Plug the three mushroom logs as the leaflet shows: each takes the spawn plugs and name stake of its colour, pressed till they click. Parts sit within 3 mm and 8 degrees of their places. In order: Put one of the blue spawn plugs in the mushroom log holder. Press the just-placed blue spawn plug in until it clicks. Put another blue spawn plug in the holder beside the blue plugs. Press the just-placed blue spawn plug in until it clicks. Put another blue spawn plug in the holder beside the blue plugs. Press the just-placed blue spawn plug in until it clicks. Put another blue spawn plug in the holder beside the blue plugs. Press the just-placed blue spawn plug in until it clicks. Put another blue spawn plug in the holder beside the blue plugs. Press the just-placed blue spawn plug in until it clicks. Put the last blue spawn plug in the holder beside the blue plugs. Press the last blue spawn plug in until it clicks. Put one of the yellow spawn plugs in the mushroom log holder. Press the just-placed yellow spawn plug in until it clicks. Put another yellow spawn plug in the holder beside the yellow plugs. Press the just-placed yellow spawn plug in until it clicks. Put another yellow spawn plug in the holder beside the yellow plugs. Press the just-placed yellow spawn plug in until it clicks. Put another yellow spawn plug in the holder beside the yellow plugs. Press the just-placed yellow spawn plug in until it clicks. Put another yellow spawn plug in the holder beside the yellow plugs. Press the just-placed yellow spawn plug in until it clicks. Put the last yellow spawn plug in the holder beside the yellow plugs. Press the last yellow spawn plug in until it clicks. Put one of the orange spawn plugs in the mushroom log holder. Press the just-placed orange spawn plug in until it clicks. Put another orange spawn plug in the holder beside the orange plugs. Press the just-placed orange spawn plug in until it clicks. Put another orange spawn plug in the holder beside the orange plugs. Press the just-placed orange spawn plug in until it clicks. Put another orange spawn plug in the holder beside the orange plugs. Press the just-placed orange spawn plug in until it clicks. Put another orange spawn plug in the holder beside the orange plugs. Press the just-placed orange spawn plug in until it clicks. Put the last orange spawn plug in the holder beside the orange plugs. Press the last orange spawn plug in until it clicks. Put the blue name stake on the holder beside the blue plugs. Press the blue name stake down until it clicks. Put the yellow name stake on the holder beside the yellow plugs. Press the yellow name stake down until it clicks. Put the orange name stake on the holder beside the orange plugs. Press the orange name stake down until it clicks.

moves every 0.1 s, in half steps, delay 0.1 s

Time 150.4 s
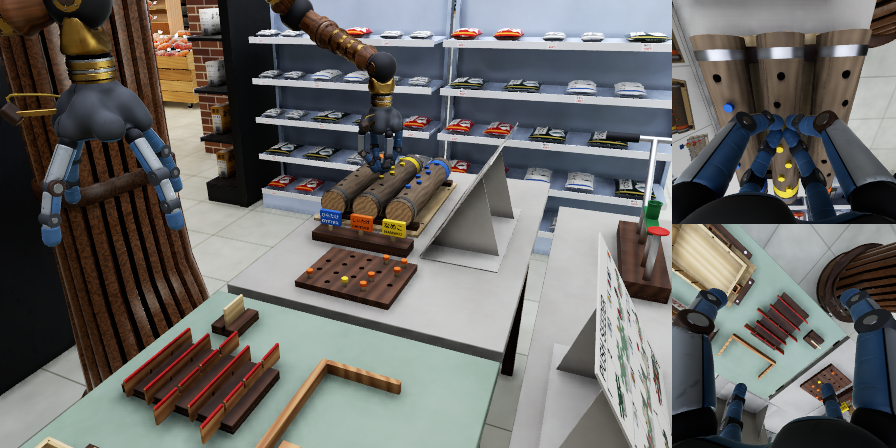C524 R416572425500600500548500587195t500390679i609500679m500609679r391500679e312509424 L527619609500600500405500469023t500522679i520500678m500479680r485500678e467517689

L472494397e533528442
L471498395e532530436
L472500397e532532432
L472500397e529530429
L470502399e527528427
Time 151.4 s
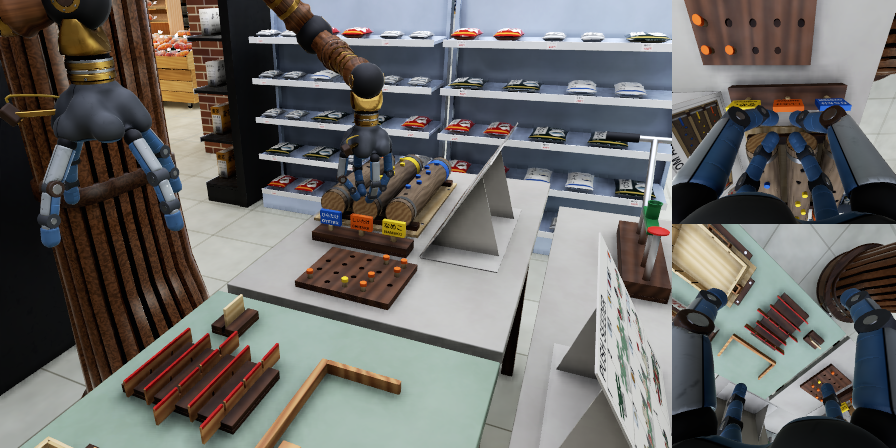C524 R416572425500600500548500587195t500390679i609500679m500609679r391500679e312509424 L513622555499600500405500469029t500525679i524500679m500476679r476500679e481532652

L473526403e510522411
L472526401e508518408
L473524403e505514406
L473524403e503510404
L475524403e503506402
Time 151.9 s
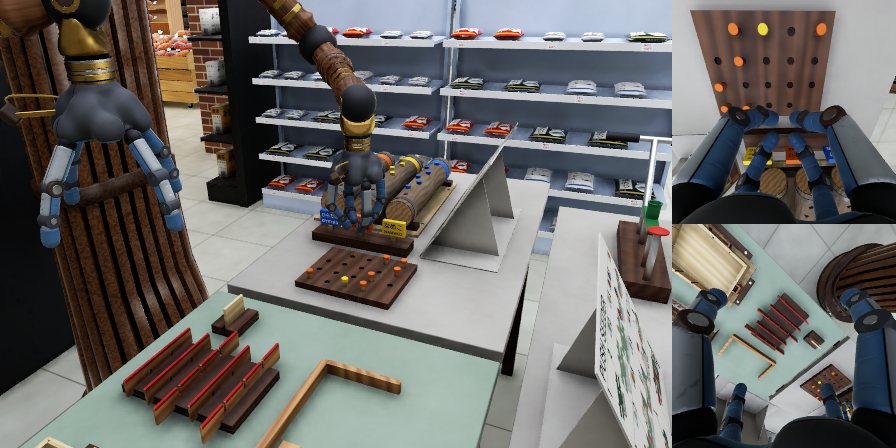C524 R416572425500600500548500587195t500390679i609500679m500609679r391500679e312509424 L507628530499600501405500469029t500525679i524500679m500476679r476500679e483536631

L473524403e501502403
L473522407e499498405
L479518418e497494415
L484516436e495492428
L489512453
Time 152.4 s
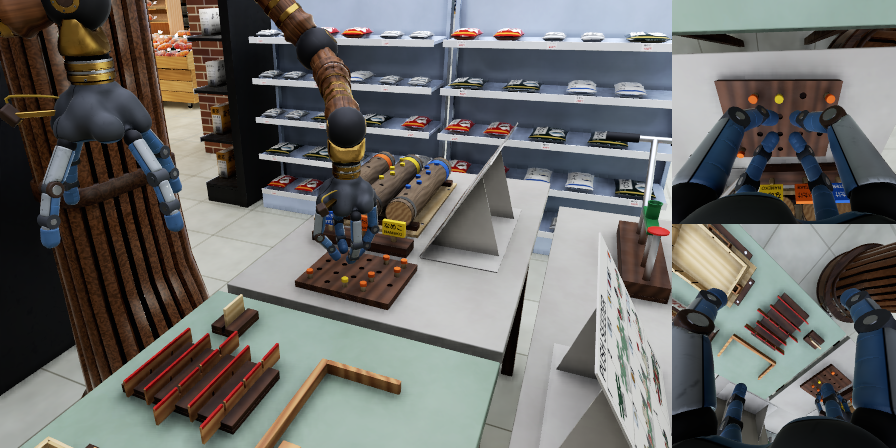C524 R416572425500600500548500588195t500390679i609500679m500609679r391500679e312509424 L500636503499600501405500469029t500525679i524500679m500476679r476500679e484535602

L493510471
L496512488
L498512498
L500508502
hold
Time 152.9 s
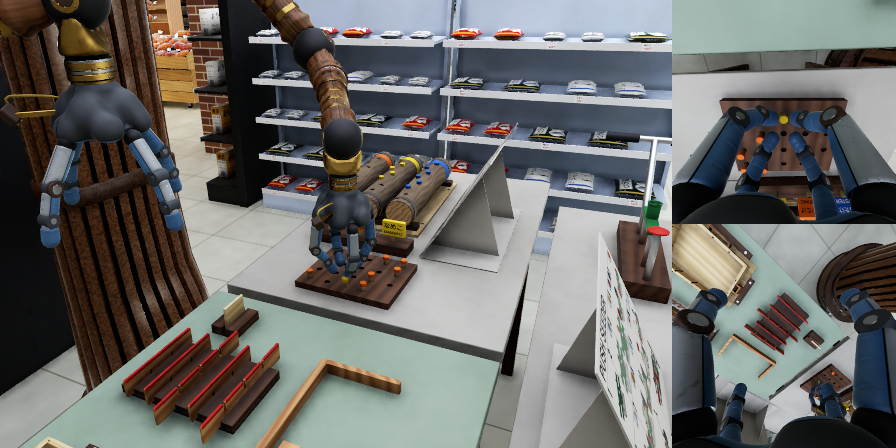C524 R416572425500600500548500588195t500390679i609500679m500609679r391500679e312509424 L499639499500600500405500469029t500525679i524500679m500476679r476500679e482535597

hold
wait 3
L501498506
hold
hold
hold
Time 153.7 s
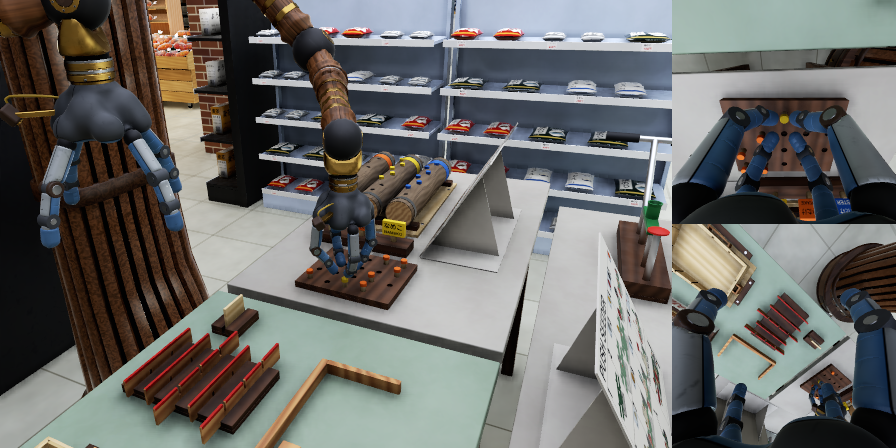C524 R416572425500600500548500587195t500390679i609500679m500609679r391500679e312509424 L500639499500600500405500469029t500525679i524500679m500476679r476500679e482536597

L501510504t500498499i497500499m500503499r502500499
L501522504t500495498i493500497m500508497r507500497
L501528504t500498499i498500499m500502499r502500499
L501526504t500497499i495500498m500505498r505500498
L498520502t500498502i499500502m500501502r501500502
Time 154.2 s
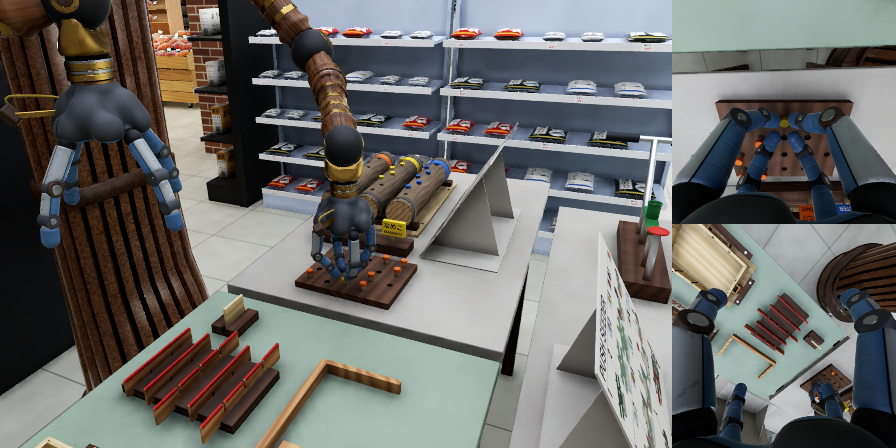C524 R416572425500600500548500587195t500390679i609500679m500609679r391500679e312509424 L500644499500600500405500469021t500521678i520500677m500481677r480500677e480537595

L498512502
Lt500497501i498500502m500502502r501500502
Lt500494500i495500500m500505500r504500500
Lt500494500i494500500m500506500r505500500
Lt500494500i494500500m500506500r505500500
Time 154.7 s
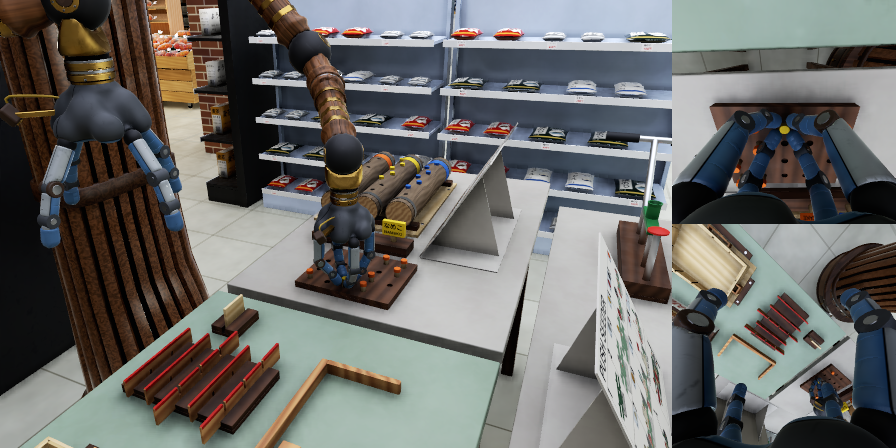C524 R416572425500600500548500588195t500390679i609500679m500609679r391500679e312509424 L500646499500600500405500469013t500516679i517500679m500484680r483500679e480537595

L498496502t500498499i498500499m500503499r501500500
L499486504t500495496i494500496m500507495r505500496e510492498
L499472504t500492495i490500493m500512492r510500494
L501460506t500490494i487500492m500514491r512500492
L504454512i488500493r511500494
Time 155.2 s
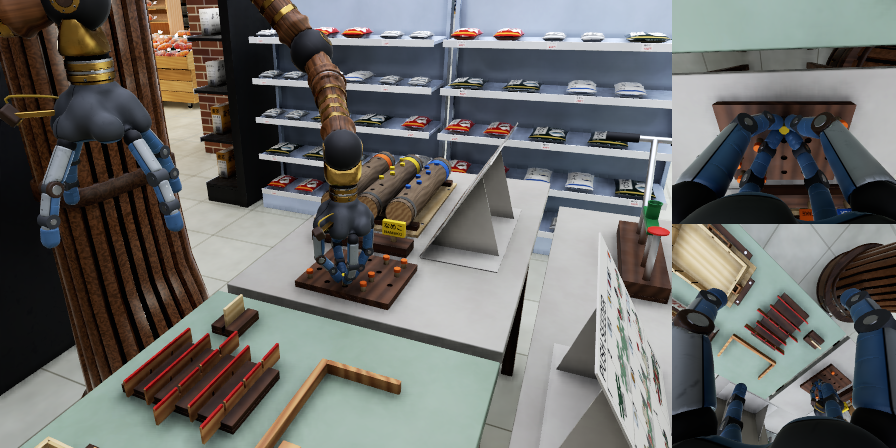C524 R416572425500600500548500587195t500390679i609500679m500609679r391500679e312509424 L500643499500600500405500469010t500515679i515500679m500485679r484500678e481536596

L510450535m500513493
L516448560e518496564
L521450582e517496580
L525454593e512498587
L523458598e507496586
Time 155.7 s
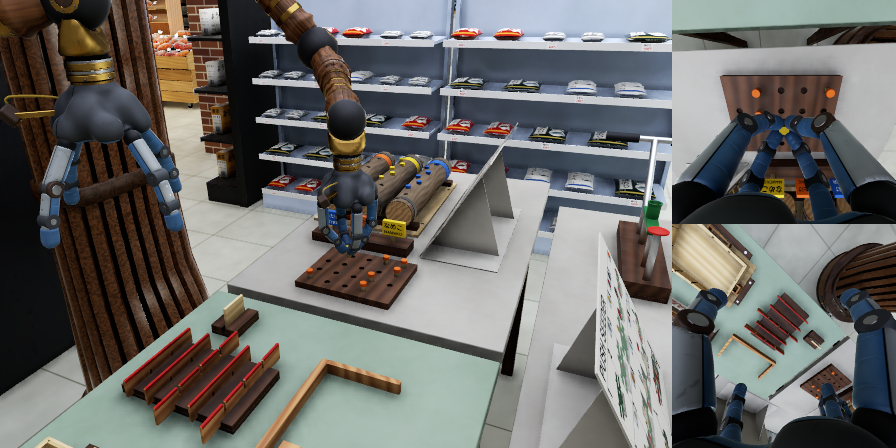C524 R416572425500600500548500587195t500390679i609500679m500609679r391500679e312509424 L503630511501600499405500469010t500515679i514500679m500485679r485500678e484536612

L525460597e505492584
L526464599e501490583
L526468601e499486583
L526472601e497484582
L526474603e494482580
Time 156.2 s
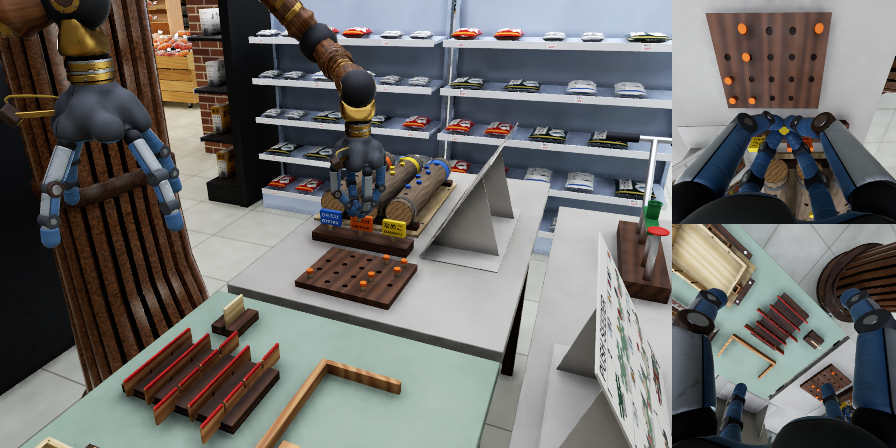C524 R416572425500600500548500587195t500390679i609500679m500609679r391500679e312509424 L510620537501600499405500469010t500515679i514500679m500485679r485500678e484534638

L529478605e490480579
L529482605e488476577
L527488605e486476575
L527490605e483474574
L529492605e483474570
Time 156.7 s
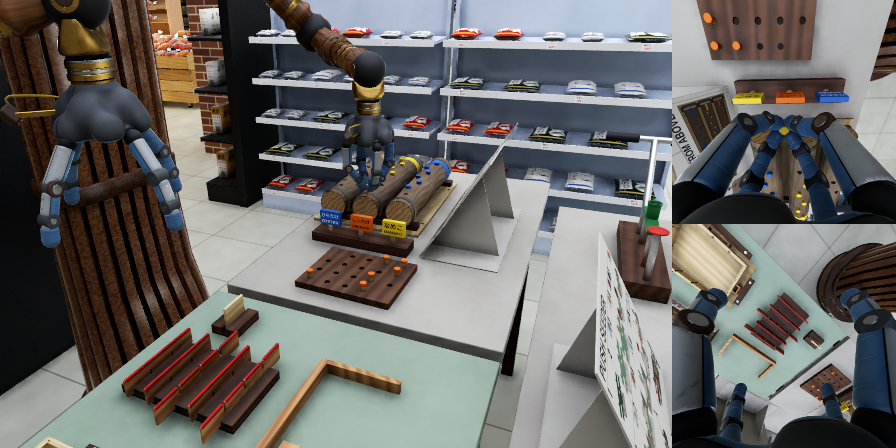C524 R416572425500600500548500587195t500390679i609500679m500609679r391500679e312509424 L517614567501600499405500469010t500515679i514500679m500485679r485500678e478528666

L528494603e480472566
L527500605e477474562
L526504603e475474559
L525510597e475478548
L524516587e478482540
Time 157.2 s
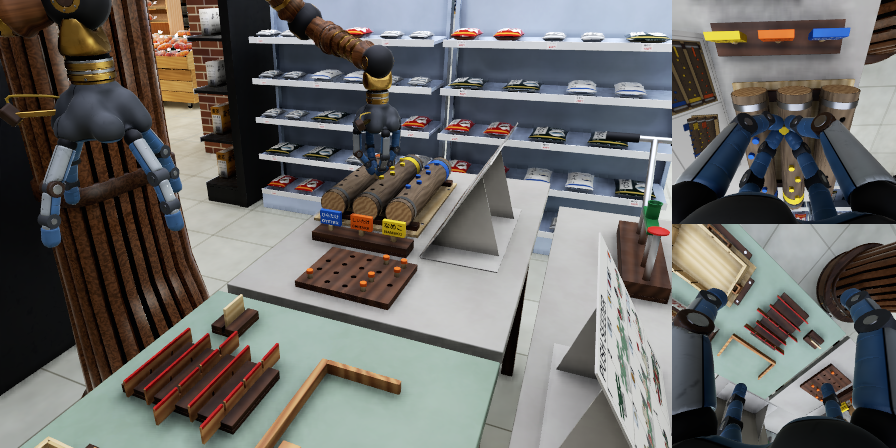C524 R416572425500600500548500587195t500390679i609500679m500609679r391500679e312509424 L525614595500600500405500469010t500515679i514500679m500485679r485500678e470521684

L517526566
L511532545
L504528524502500500500
L502520510
L498510502
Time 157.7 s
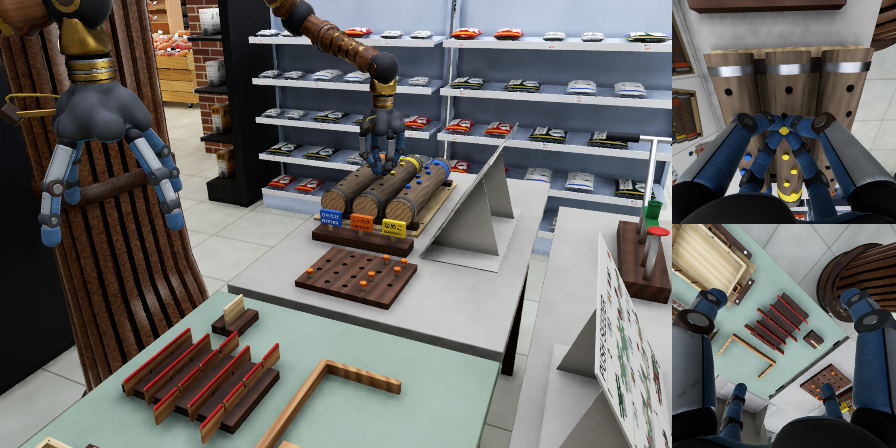C524 R416572425500600500548500587195t500390679i609500679m500609679r391500679e312509424 L528621608500600500405500469010t500515679i514500679m500485679r485500678e467520687

hold
hold
hold
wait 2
L498498498
hold
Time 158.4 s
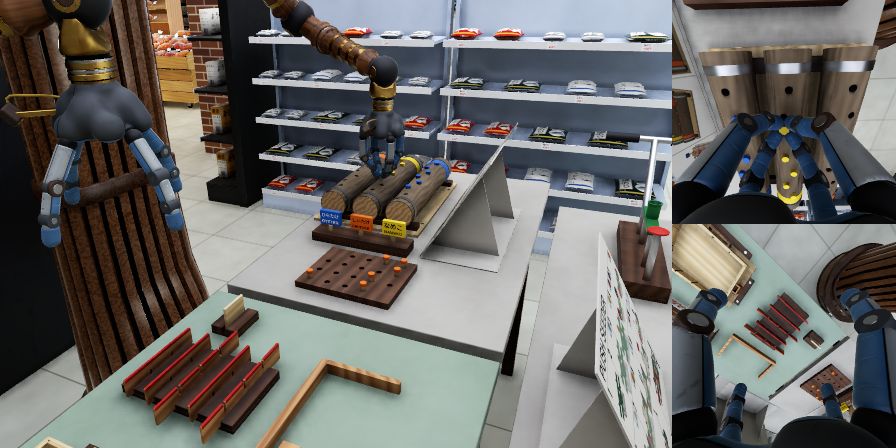C524 R416572425500600500548500588195t500390679i609500679m500609679r391500679e312509424 L528622609500600500405500469010t500515679i514500679m500485679r485500678e466521687

hold
L498500500
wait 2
L498508502
L498516500
L498518500
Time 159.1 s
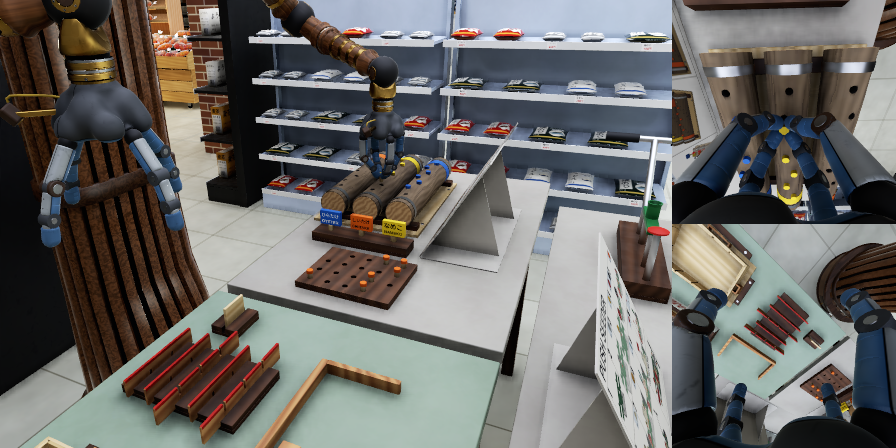C524 R416572425500600500548500587195t500390679i609500679m500609679r391500679e312509424 L528623608500600500405500469010t500515679i514500679m500485679r485500678e466521686

L498516500
L498514502
L498510500
L498508500
hold
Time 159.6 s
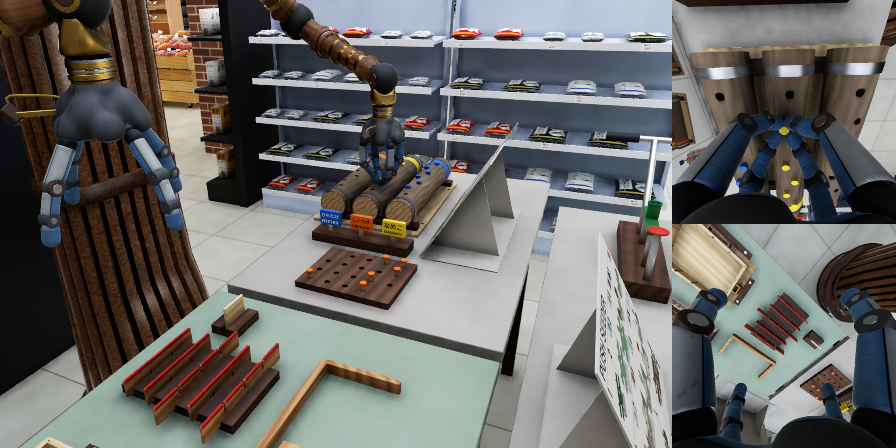C524 R416572425500600500548500588195t500390679i609500679m500609679r391500679e312509424 L528627608500600500405500469010t500515679i514500678m500485679r485500678e466523685

hold
hold
L498498500t500496498i494500497m500507496r505500497
L498496500t500499500i499500500m500501500r501500500
L498492500t500501500i501500500m500499500r499500500
L498488500t500502500i502500500m500499500r499500500
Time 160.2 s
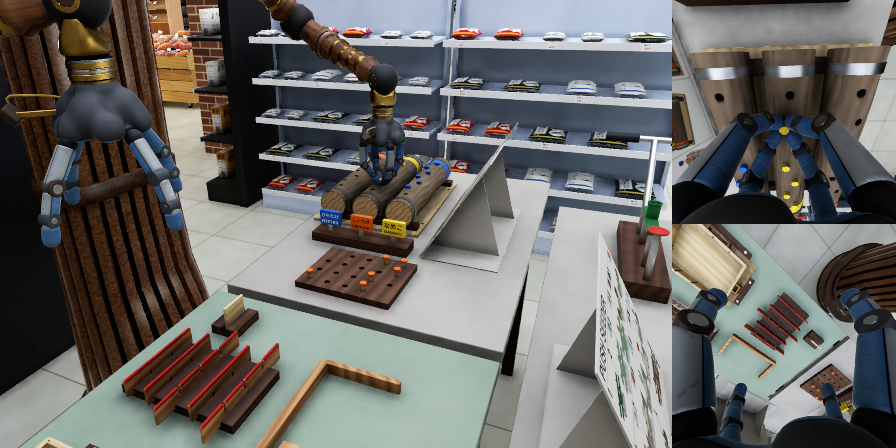C524 R417572425500600500548500588195t500390679i609500679m500609679r391500679e312509424 L528627608500600500405500469012t500516680i516500679m500484680r483500679e466523685

L498482502t500502499i502500499m500498499r498500499e507488505
L498478502t500497499i497500499m500505498r503500499
L498482502t500492497i490500496m500511495r509500496
L498488500t500488494i484500492m500517491r515500492
Lt500498501i498500501m500502501r501500501
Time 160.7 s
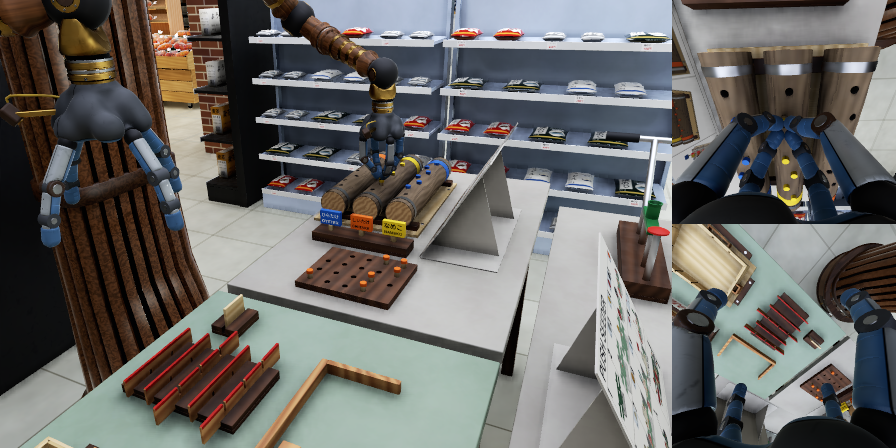C524 R416572425500600500548500587195t500390679i609500679m500609679r391500679e312509424 L528623608500600500405500469002t500511677i511500677m500489677r488500676e467521686

Lt500498502i499500502m500501502r500500503
L498502500i498500502m500502502
L498502500t500494500i495500500m500505500r504500501
L498502502t500494499i493500499m500506499r506500499
L498504502r507500499
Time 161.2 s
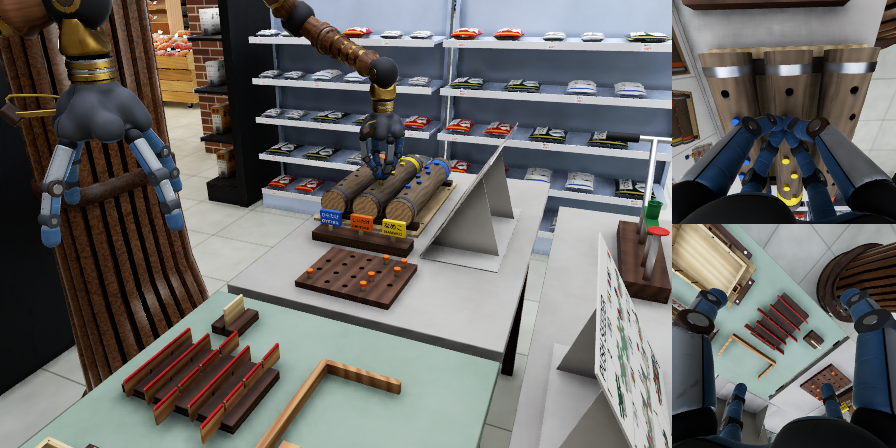C524 R416572425500600500548500587195t500390679i609500679m500609679r391500679e312509424 L528623608500600500405500469003t500511681i512500681m500488681r487500680e467521686

L498508500t500493496i491500495m500509495r508500496
L498512500t500493496i491501495m500509495r508500496
L498514500t500490495i487501493m500513493r511500493
L498518502r512500493
L498522502r512500494
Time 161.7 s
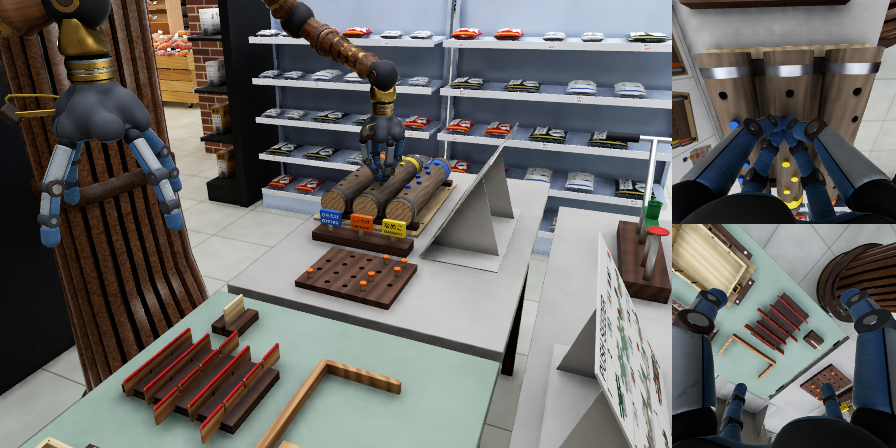C524 R416572425500600500548500587195t500390679i609500679m500609679r391500679e312509424 L528625608500600500405500469001t500510681i511499681m500489681r488500680e466522685

L498524502
L498520502
L498516502i488501494r511501494
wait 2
L498502502
L498486500t500491495i488501493
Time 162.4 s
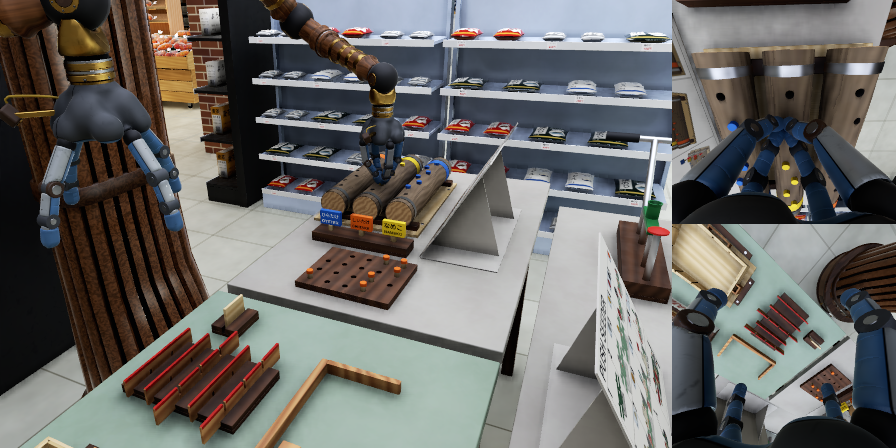C524 R416572425500600500548500588195t500390679i609500679m500609679r391500679e313509424 L528626608500600500405500469001t500509681i511499681m499489681r488500680e466523685

L498468490t500497496i493501495m501507495r506500495e509488505
L498454476t500509499i505501497m500495497r495500497e518486499
L494460446t500515500i512501498m500487498r488500498e529498477
L491476418t500514500i512500499m500487499r488500500e535512452
L493492404500500500500t500507499r491500501e539520437
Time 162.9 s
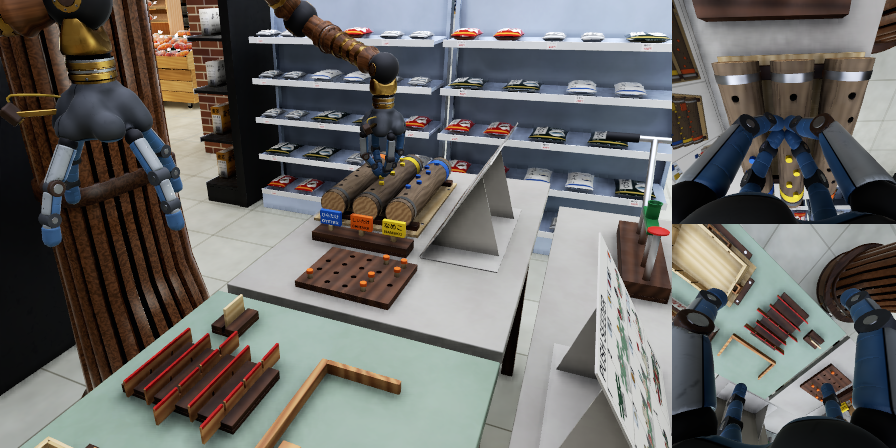C524 R416572425500600500548500587195t500390679i609500679m500609679r391500679e312509424 L528618600500600500405500469017t500520680i517500678m500483678r482500678e472522681

L495502406t500502499e538520433
L493508420
L496508436i501500500
L494508438
L493510430
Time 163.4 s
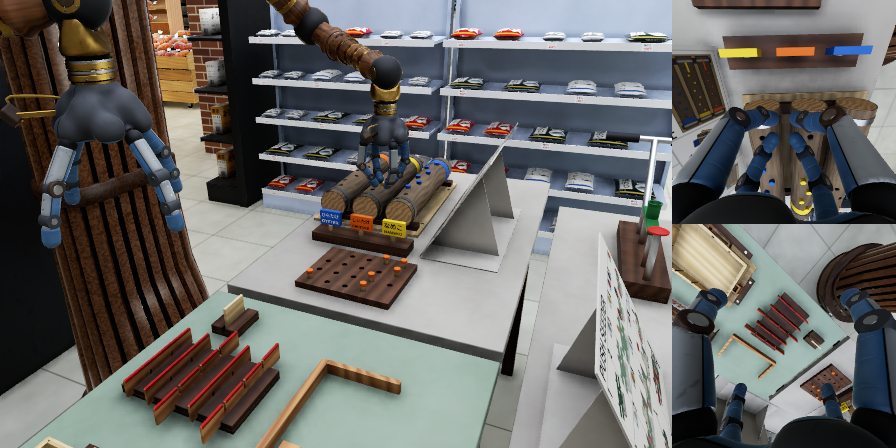C524 R417572425500600500548500588195t500390679i609500679m500609679r391500679e312509424 L527619579500600501405500469029t500524679i524500679m500476678r476500679e478526668

L493514416e527514429
L493516404e532512418
L494518400e528512410
L494520400e522510407
L492522400e518508406
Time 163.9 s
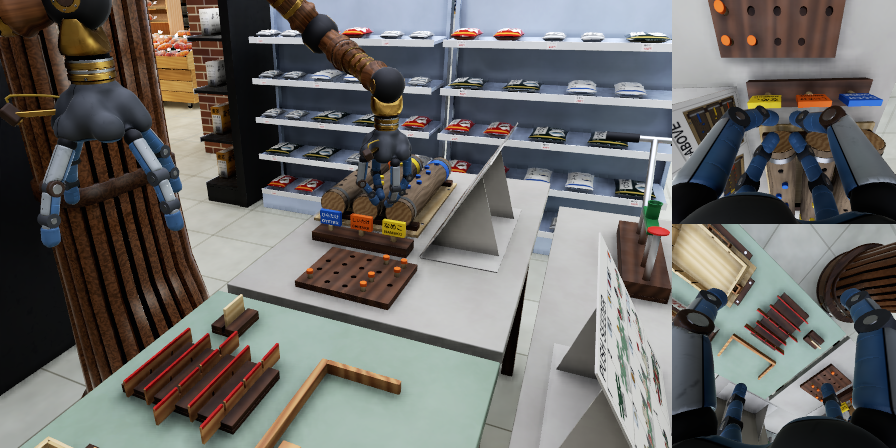C524 R416572425500600500548500587195t500390679i609500679m500609679r391500679e312509424 L526623555499600501405500469029t500524679i524500679m500476678r476500679e486530648

L493524402e515506404
L494530410e512504407
L494536422e505502414
L495540444
L497538466
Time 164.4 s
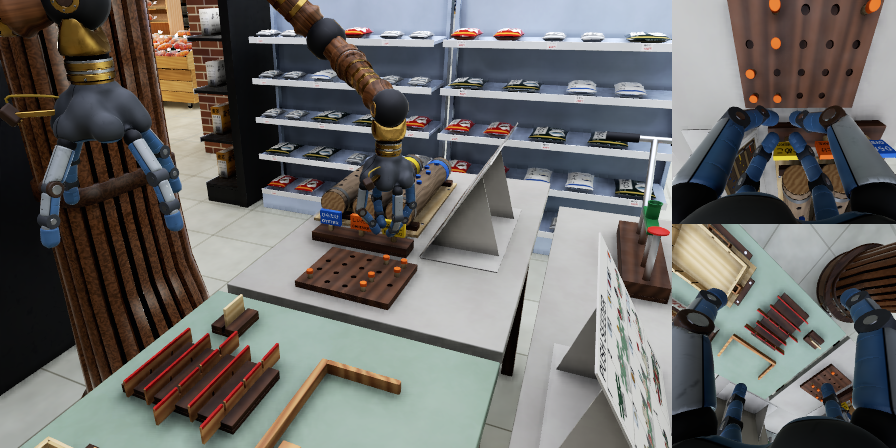C524 R416572425500600500548500587195t500390679i609500679m500609679r391500679e312509424 L525632529499600501405500469029t500524679i524500679m500476678r476500679e490531622

L500530486
L502520500
L501508504
hold
hold
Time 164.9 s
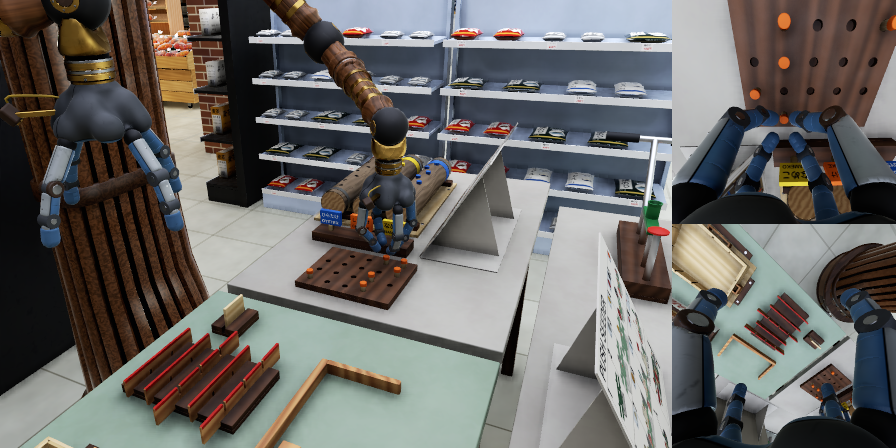C524 R416572425500600500548500588195t500390679i609500679m500609679r391500679e312509424 L525639524500600500405500469029t500524679i524500679m500476678r476500679e488533615

L500500502
hold
L498500502t500498500i499500500m500501500r501500500
L498510502t500497498i496500498m500504498r504500498
L501520504t500499500i499500500m500501500r501500500
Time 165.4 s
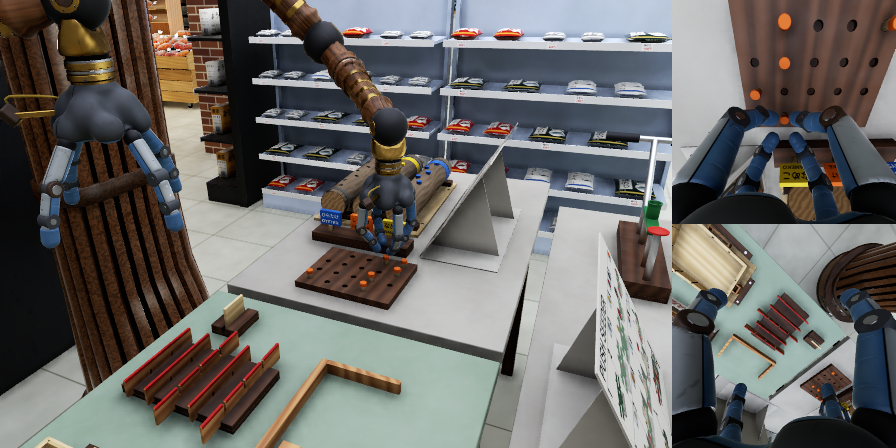C524 R416572425500600500548500587195t500390679i609500679m500609679r391500679e312509424 L525639524500600500405500469028t500524679i524500679m500476678r476500679e488533615

L501528504
L499528504t500499501i499500501m500500501r500500501
L498520502t500496501i496500501m500503501r504500501
L498510502t500495500i495500500m500504500e502496489
Lt500494500i494500500m500505500r505500500
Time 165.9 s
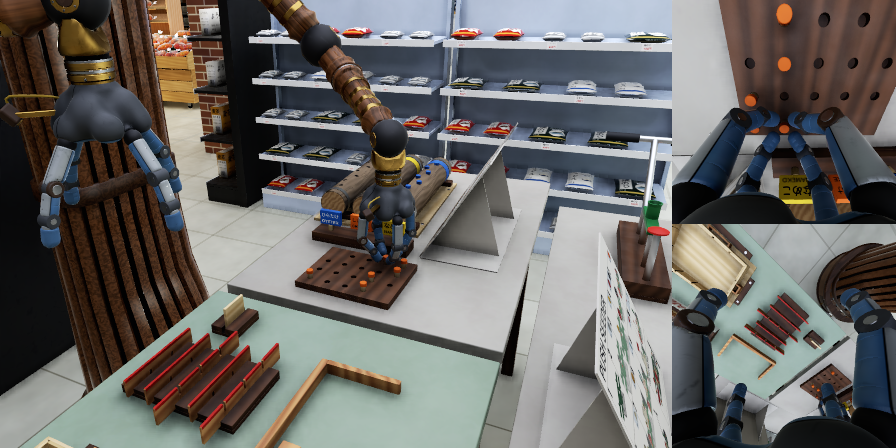C524 R416572425500600500548500587195t500390679i609500679m500609679r391500679e312509424 L525646524500600500405500469022t500520679i521500679m500479679r479500679e486534612

L501500504t500494500i494500500m500505500r506500500
Lt500494500i494500500m500505500r506500500
Lt500494500i494500500m500505500r506500500
L498496502t500497498i496500498m500504498r504500498
L498486502t500495496i492500494m500508495r508500494
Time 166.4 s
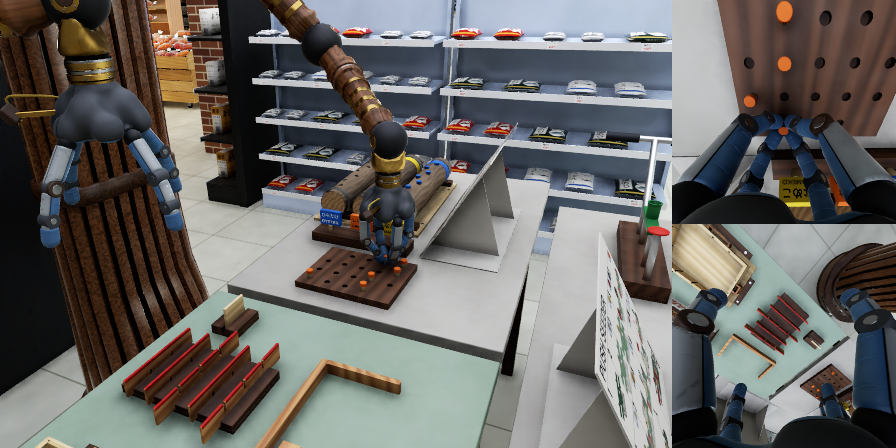C524 R416572425500600500548500587195t500390679i609500679m500609679r391500679e312509424 L525646524500600500405500469012t500514680i515500680m500483680r484500681e487534612

L500472502t500492494i487500491m500513492r513500491
L501456508
L499446516
L499444543e510490553
L501448571e508492576
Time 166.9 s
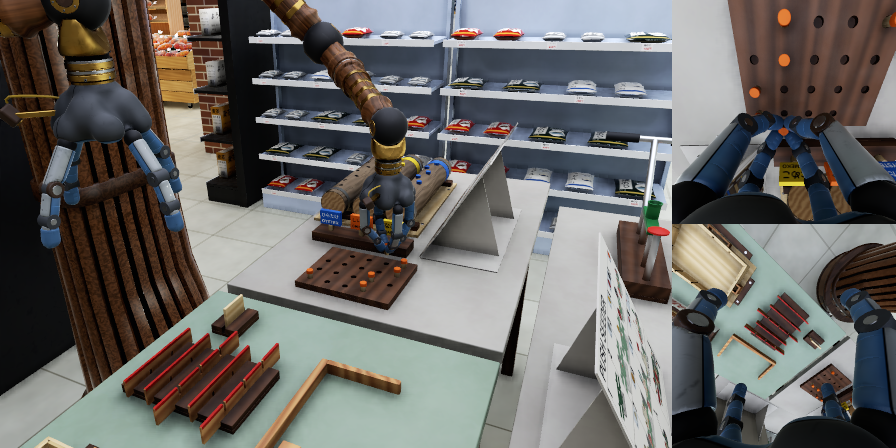C524 R416572425500600500548500588195t500390679i609500679m500609679r391500679e312509424 L525638525501600500405501469010t500514679i514500679m500484679r485500679e488533617

L504452590e500494587
L503458599e492492590
L502462603e488490589
L502466603e483488588
L502470605e483484586
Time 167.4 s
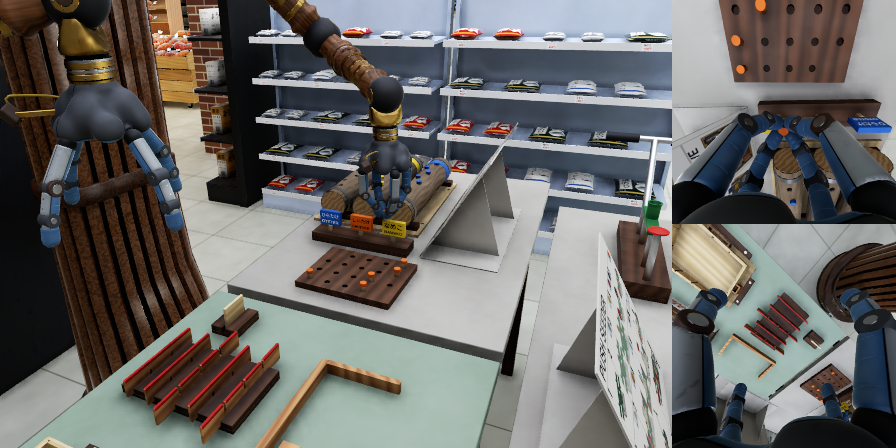C524 R416572425500600500548500587195t500390679i609500679m500609679r391500679e312509424 L525625548501600499405501469010t500514679i514500679m500484679r485500679e486531643

L505472607e481482584
L505472607e478480580
L505472607e476476579
L505474607e473472575
L505478607e471472573
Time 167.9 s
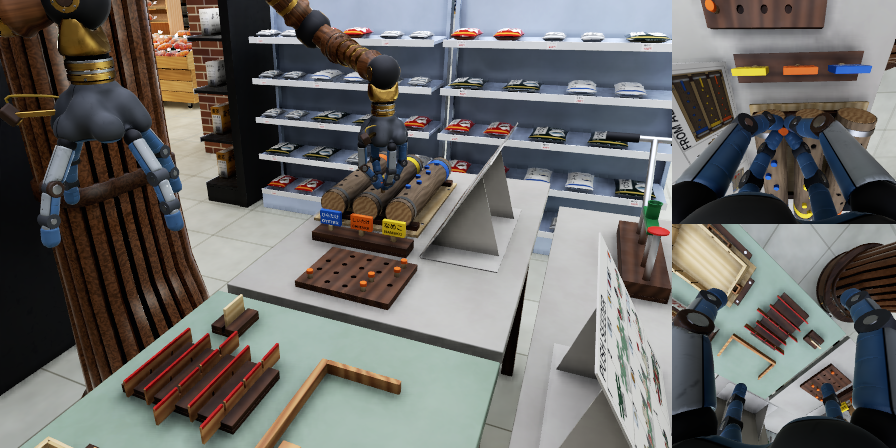C524 R416572425500600500548500587195t500390679i609500679m500609679r391500679e312509424 L526617576501600499405501469010t500514679i514500679m500484679r485500679e478527667

L507480606e470472569
L507482608e468470568
L507484606e468468564
L505488607e465468560
L507492606e462470555
